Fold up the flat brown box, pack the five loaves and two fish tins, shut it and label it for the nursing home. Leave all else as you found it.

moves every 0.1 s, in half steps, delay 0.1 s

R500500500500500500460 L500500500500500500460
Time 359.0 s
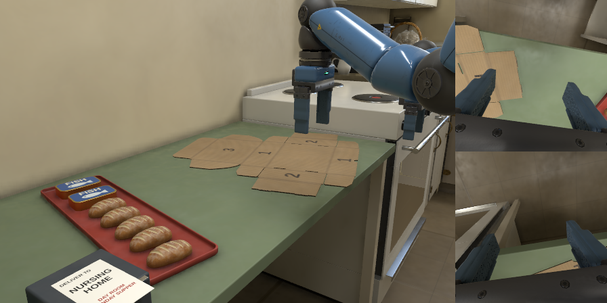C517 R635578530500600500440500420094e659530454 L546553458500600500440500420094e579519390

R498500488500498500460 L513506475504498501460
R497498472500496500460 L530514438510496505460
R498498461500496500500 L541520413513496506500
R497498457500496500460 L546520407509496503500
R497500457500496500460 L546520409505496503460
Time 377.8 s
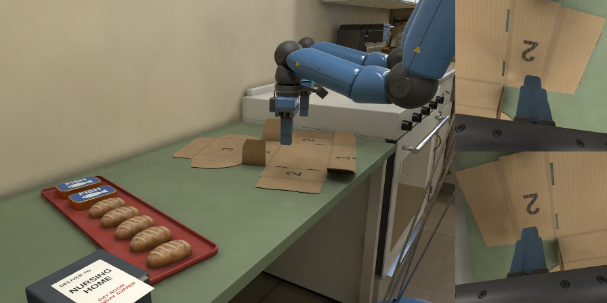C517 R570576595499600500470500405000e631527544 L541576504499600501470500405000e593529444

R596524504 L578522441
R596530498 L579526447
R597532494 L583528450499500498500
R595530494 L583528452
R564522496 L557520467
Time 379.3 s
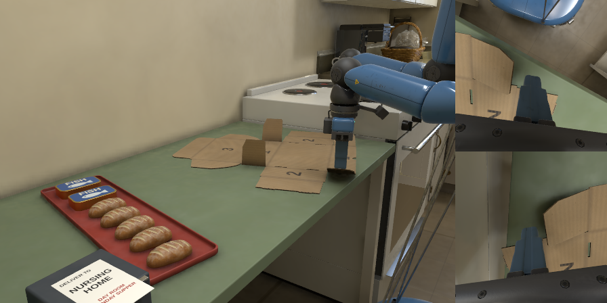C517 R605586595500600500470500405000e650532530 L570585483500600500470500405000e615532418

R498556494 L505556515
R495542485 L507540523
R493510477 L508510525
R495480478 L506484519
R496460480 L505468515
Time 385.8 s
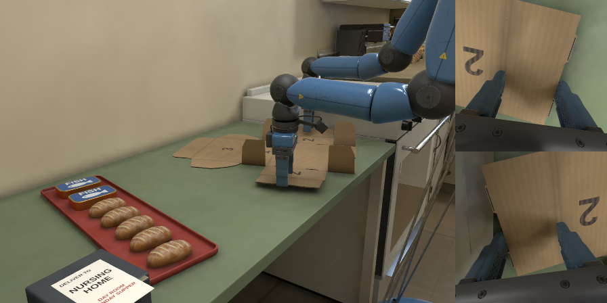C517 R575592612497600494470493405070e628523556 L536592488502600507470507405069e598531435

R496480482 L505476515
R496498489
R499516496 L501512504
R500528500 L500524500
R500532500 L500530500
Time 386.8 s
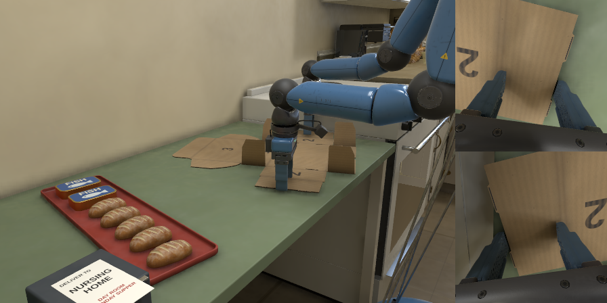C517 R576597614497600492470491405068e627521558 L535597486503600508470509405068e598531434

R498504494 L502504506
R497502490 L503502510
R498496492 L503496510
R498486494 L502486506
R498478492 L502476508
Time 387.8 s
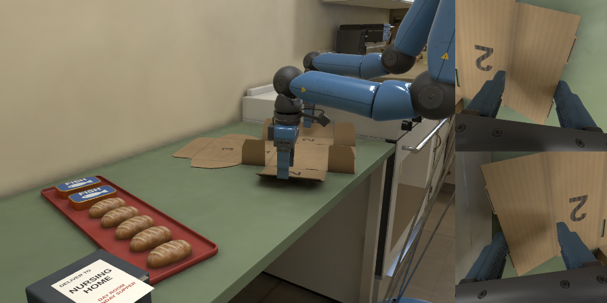C517 R574587610494600494470493405069e630524553 L537588490499600508470507405069e599531435

R493476471497500505500 L507474529506500504500
R491480467497500505500 L508476531504500505500
R489486468499500504500 L510484530504500505500
R491494471501500504460 L509492529504500505460
R496502487507500502460 L505500515496500506460
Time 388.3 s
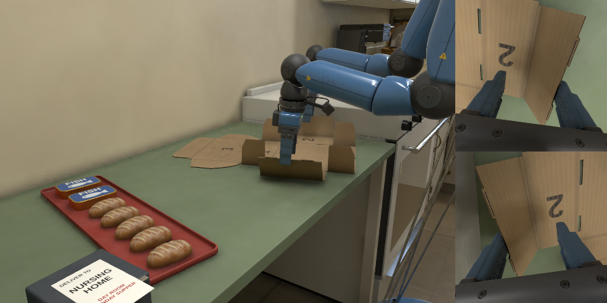C517 R572582603490599496470493405068e633527547 L539583497494599510470508405068e600531436

R502508499515500499460 L500506500488500508460
R501508504512500498500 L499506496489500506500
R500504500504500499460 L500502500496500501460
R499500498500500500460 L499500503500500500461
R499500498500500500472
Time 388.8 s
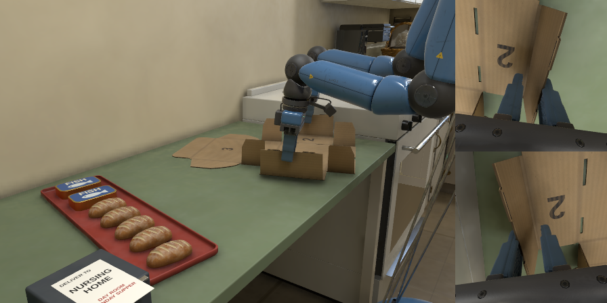C517 R572583604490599503470500405014e634528545 L539583497490599503470500405011e599531437

R500502500
hold
R501500502
hold
hold
R497474490510500497500 L501474508490498503500
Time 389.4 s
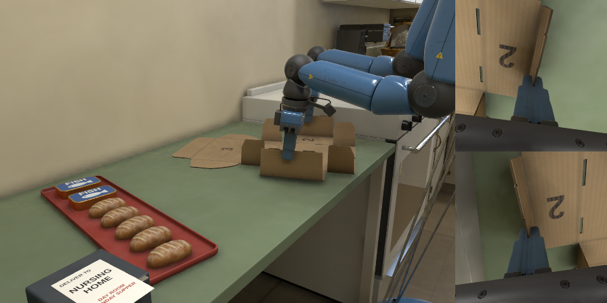C517 R572584603490599503470499405002e634528545 L539583497490599504469501405002e599531437

R491446480517502494500 L502448520483500506500
R488440468517500494500 L506438532483500506500
R487444460515500495500 L510442539485500505500
R486452452511500496500 L515450548487500506500
R483460449510500497500 L518458555492500507500
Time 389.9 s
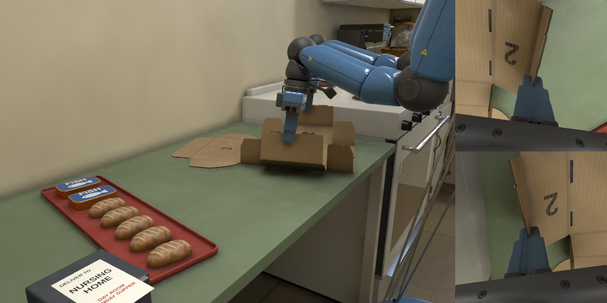C517 R570570596495598518470515406002e635529538 L540570504485598489470485406002e594528448

R482470445510500497500 L519464559498502507500
R483478447505500496500 L517474553502502508500
R494492483490500501500 L503490516513502502500
R509506522474500504500 L490504476525502494500
R516510541468500506500 L486512456528500489500
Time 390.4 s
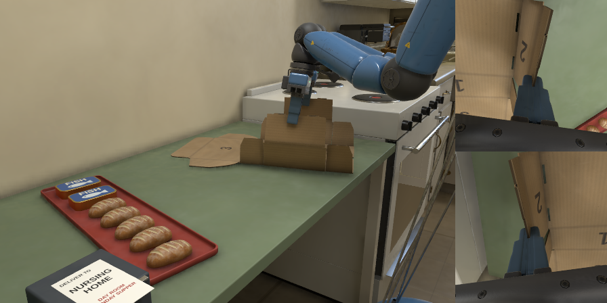C517 R567564587494598519470516406002e635529537 L543564513484598492470487405002e593528451

R514514544469500508500 L485514452526500489500
R515518546470500510500 L486518456526500489500
R515522546471500509500 L488524458528500489500
R514526544471500509500 L488528458526498489500
R513526540473500509532 L490528461525498492532
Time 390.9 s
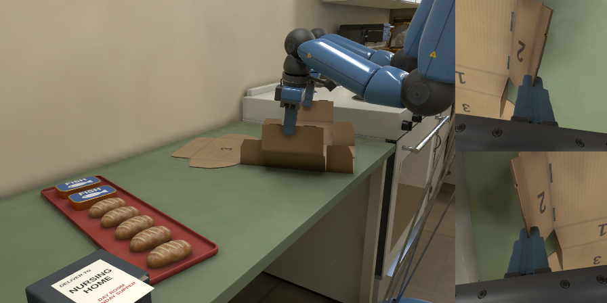C517 R571570599486598488470485406002e632526549 L539570501495598519470516406002e599531435

R509518529482500508500 L491520473519500494500
R505510515489500506500 L496510487510500497500
L500504494504498499500
hold
hold
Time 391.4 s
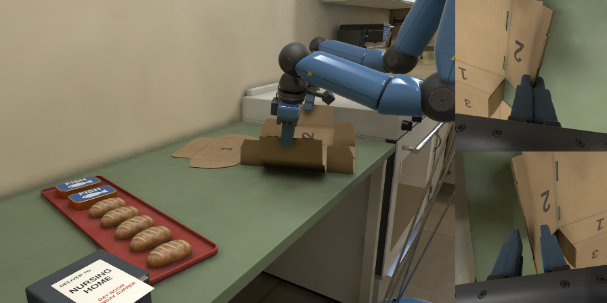C517 R572573604481595475471470409034e631524555 L538573496499595531471530409020e602532431

L500498500
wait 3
L500500500
hold
R502498499 L501500497
hold
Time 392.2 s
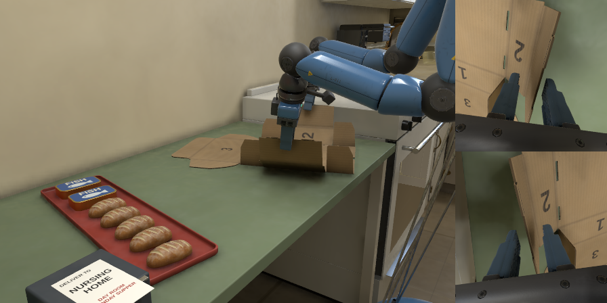C517 R572573604481595476471471409034e631524555 L538573496499595531471529409034e602532431

hold
hold
R500466500504498499466 L502468493496506501466
R496438495508492499500 L509440489490512503500
R489454472509480503500 L527454491491520505500
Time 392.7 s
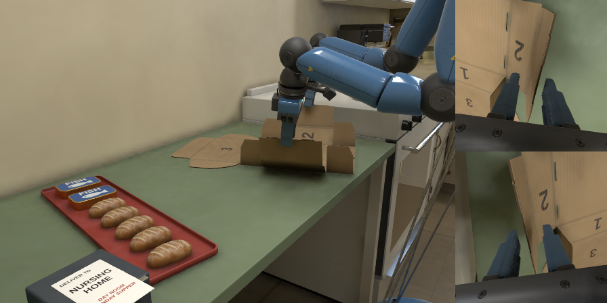C517 R572566604482596478474474407028e631524554 L539567495499596528467526409034e601532432

R483482447506470506500 L546484498495530504500
R480496437505466509500 L554496499495536504500
R480500437507466508500 L556498498496536506500
R480504437504464507500 L557498500496536506500
R478508440501464504500 L555498501495536504500
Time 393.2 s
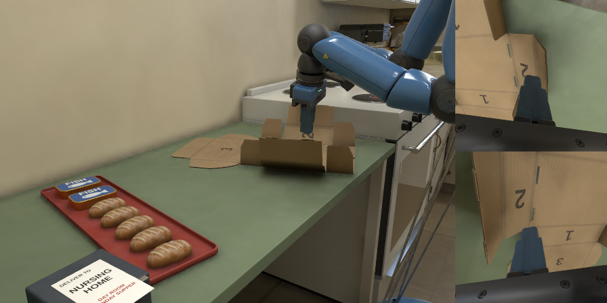C517 R567564588482596478506479402000e632527546 L553564494502597523438519424000e607532428

R477514442501464504500 L555498501495536504500
R476518445501464504500 L553498502497536503500
R478522444502464506500 L553502502497536503500
R478524444504466507500 L553506502496536506500
R478524444504466507500 L551510502496536506500
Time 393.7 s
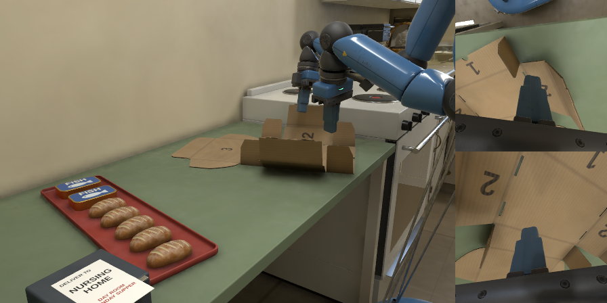C517 R561569573486596475537482409000e632528541 L567564495504598518417514446000e610532425

R476524445504466507500 L550514505495536504500
R476524445504466507500 L551518507495534504500
R476524445504466507500 L551522507497534503500
R476524445502464506500 L549524507497536505500
R478526444502464506500 L549522507496536506500
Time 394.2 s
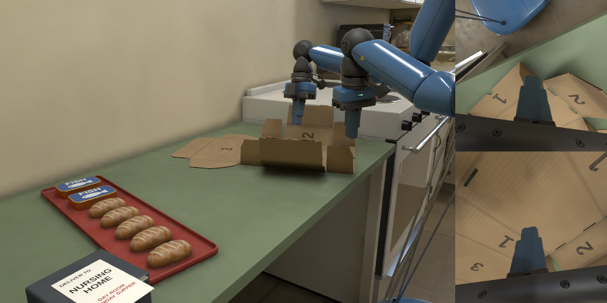C517 R553577556489596475569489428000e631529536 L582570496504599512402506481000e612532420

R476524445504466507500 L547524508495536504500
R478526446504466507500 L539526508495536504500
R481532456502466508500 L526532510495536504500
R485540467502466508500 L513538515497534503500
R492550482504466507500 L500544519497534505500
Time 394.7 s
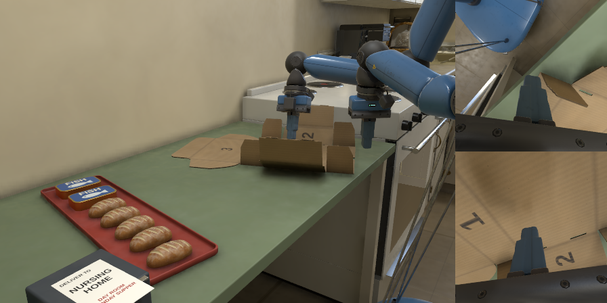C517 R548586543491596475589496455000e629528533 L591579499503600505401502515000e611532420

R498556494504468507500 L491544518497534505500
R500536500502480506500 L493526511497520503500
R501510502501494502500
L500500500500500500500
R500498500
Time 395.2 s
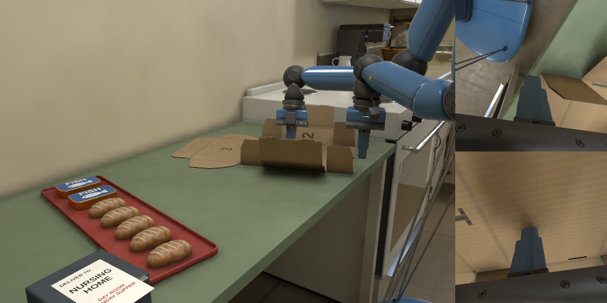C517 R547594542492597475595500470000e628528533 L590585502501600503405500531000e610532423

R499500498
R499510498 L499498496
R499520498 L496498495500502500500
R499520498 L491500499
R499518498 L488500502
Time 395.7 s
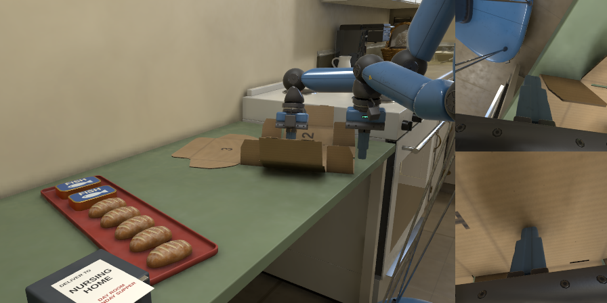C517 R547597542492597475595500469000e627528533 L589585501501600503405500531000e610532423

R500516500 L485496505
L481492506
L477486507
L476480510
L468476512
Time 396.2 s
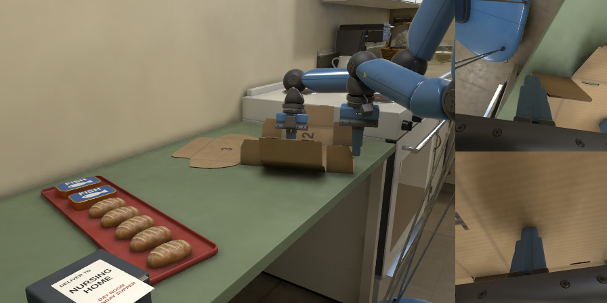C517 R547597542492597476595500469000e627528533 L584582502501600503405500531000e609532426

L461474515
L451476518
L444478520
L440488522
L441498526
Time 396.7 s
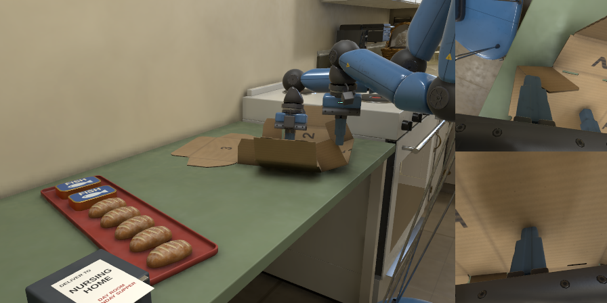C517 R546597542491597476595502469000e627528533 L572575507502600503405501532000e605532435

L444508527
L447518526
L454526521
L463534516
L470536512
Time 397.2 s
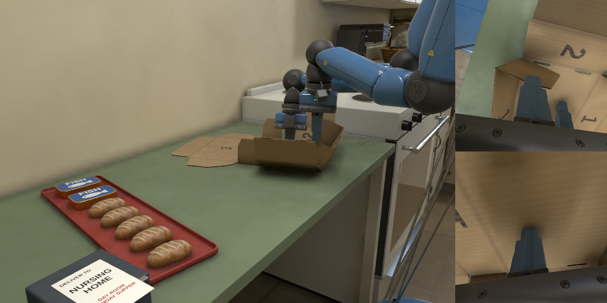C517 R546597542491597476595502469000e627528533 L559576514500600504405499531000e599530444

L477536506
L489532499
hold
hold
hold
R509478501499506496540
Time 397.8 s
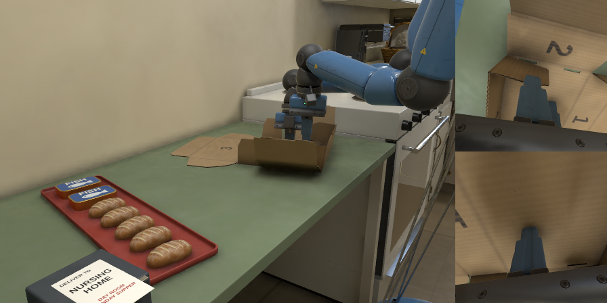C517 R546597542491597476595501469000e627528533 L554578515500600505405498531000e597529446

R515444506499508496500
R530426513500506500500 L505512496
R553430514
R568436514
R571444511
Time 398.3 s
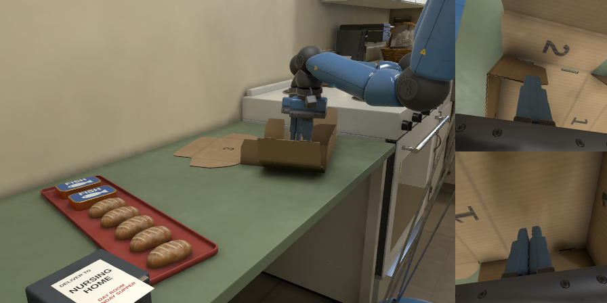C517 R555581545491597476594501465020e637531531 L555579515500600504405499531000e597529446

R575462499
R579482485499500498494
R579500477
R570516475
R541540484
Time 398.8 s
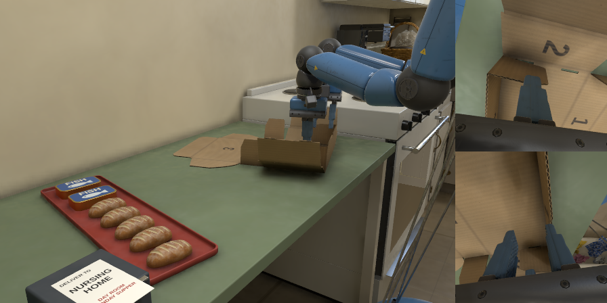C517 R576575542491597476594500465034e655532524 L555579515501600504405499531000e597529446

R510556497498500501466
R497544503
R493520504
R492508502
R494508502
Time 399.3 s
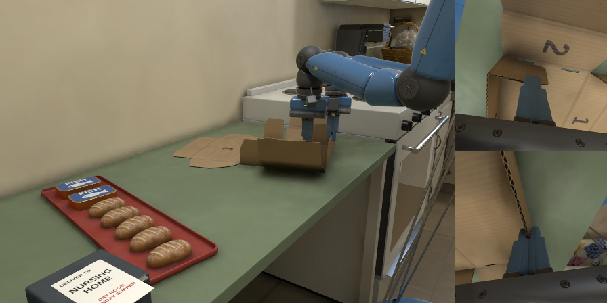C517 R579584541491596475594500466003e657532523 L555580515500600504405499531000e597529446

hold
R492508502
hold
hold
hold
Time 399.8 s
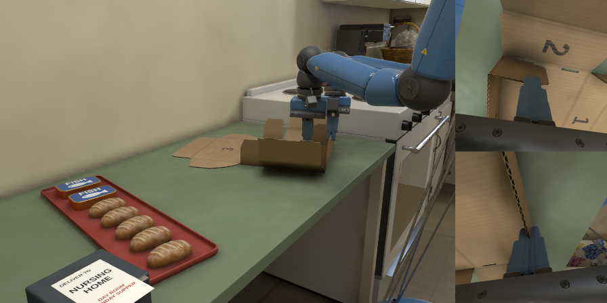C517 R579584541491596475594500467003e656532523 L555580515500600504405499531000e597529446

hold
R492508502 L503484497499500498540
R490510503 L496462499499500498540
R490512503 L466466511499500498540
R490516503 L437486520499502498540
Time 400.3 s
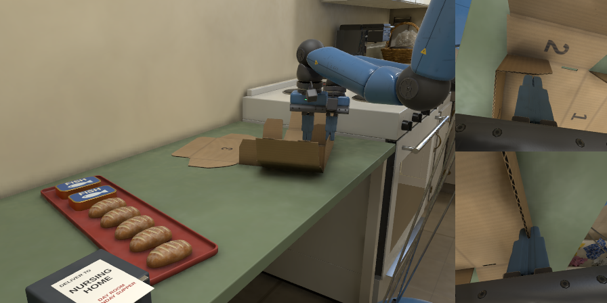C517 R578584542491597476594501466003e656532523 L554574515501600504405499531008e597529446

L422498525499502498540
L416502527500502500540
L414502528500502500540
L414502528500502500536
L416502527
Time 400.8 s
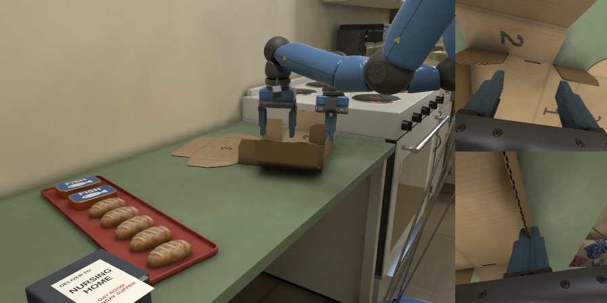C517 R577584542491597476594500465003e655532524 L532574521502600504406500533080e584523457

L418504527498502501500
L433516522
L454532515501502502500
L477550507
L493556504
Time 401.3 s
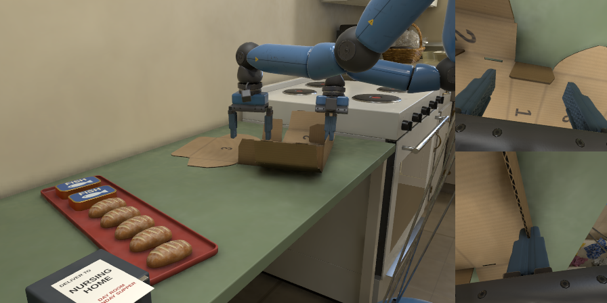C517 R577584542491597476594500466003e655532524 L515578526501600503406500535094e570512467

L499536503
L499514503
hold
hold
hold
hold
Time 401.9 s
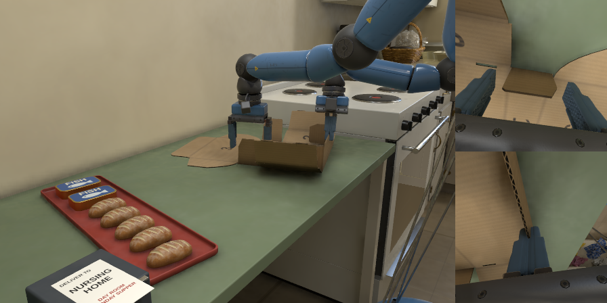C517 R577584542491597476594500466003e655532524 L515585526501600503406500535094e569511468

L495504504
L493504504
hold
hold
hold
L505502496
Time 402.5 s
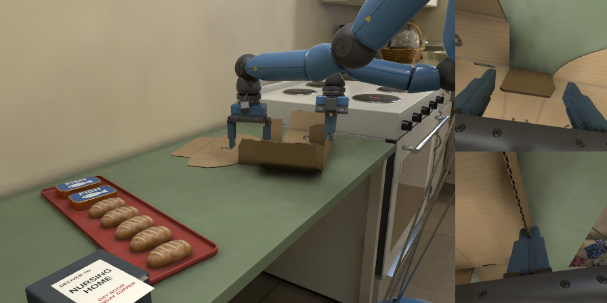C517 R577584542491597476594500466003e655532524 L515585527501600503406500535094e568510469

L511502490
L514500491
L513494496
L515488495
L519484494
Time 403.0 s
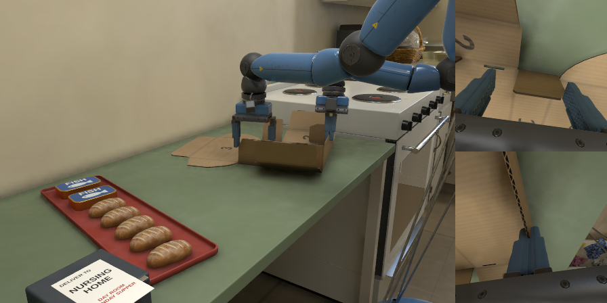C517 R577584542491597476594500466003e655532524 L519582524500600504406499535094e573515465

L529482491
L536482486
L543486484
L549490482498500494490
L551498483
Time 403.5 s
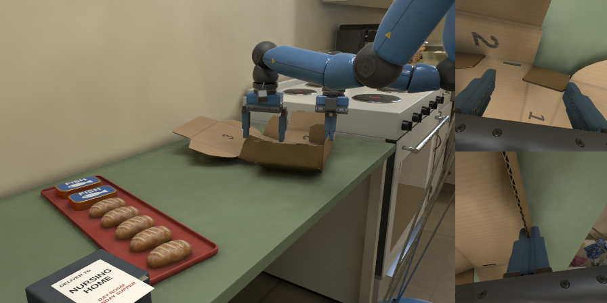C517 R577584542491597476594500466003e655532524 L527575521499600505406497534094e581521459

L548506485496500495481
L544514488
L543522490496502493485
L539528491
L534530493
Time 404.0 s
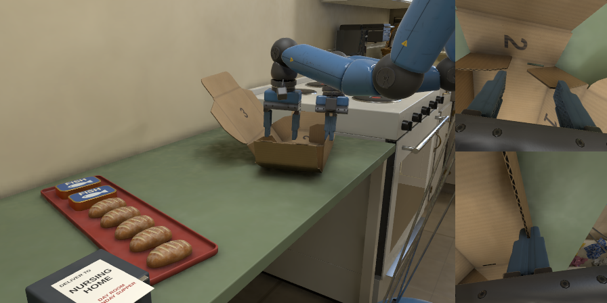C517 R577584542491597476594501466003e655532524 L539575518498600505406497535067e588526453

L529530491494500487500
L524528490492500482494
L518528492491500480500
L515524493493500477493
L513524494493500479500
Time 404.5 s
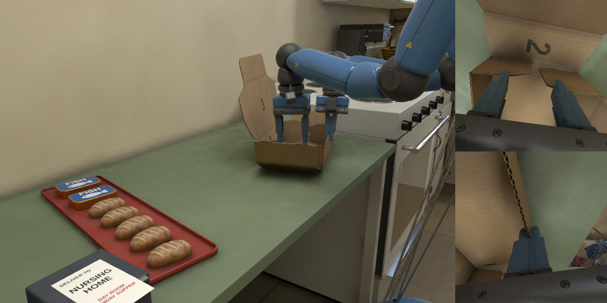C517 R577584542490597476594501466003e655532524 L546578516510599500407510535052e588526453

L509520495493500485500
L502518499496500495500
L496514501501498504500
L496514501503498510500
L494514502502500508500
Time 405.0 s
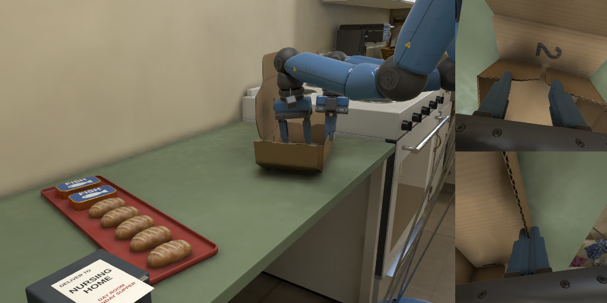C517 R577584542490597476594501466003e655532524 L548580515511599500407510535053e590526452

L494512502501500504500
hold
hold
hold
R496514501499500498527
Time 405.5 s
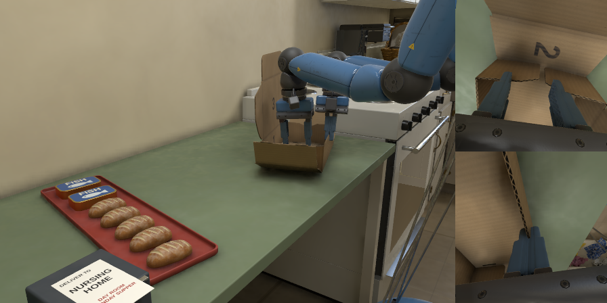C517 R577584542490597476594501466003e655532524 L548580515509600501407508535053e590527451

hold
R496512501
R497504503499502498509
R496464508499504498500
R499434515499508498500
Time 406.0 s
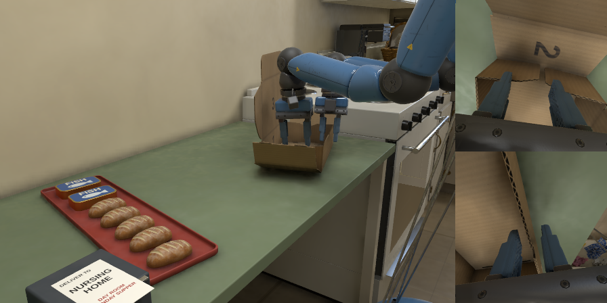C517 R577582542491597475593499464030e654533524 L547580515509600501407508535053e590527451

R500442534496518495500
R502466552493530492500
R501478561496536493500
R503480560497536497500
R502480558498536501500
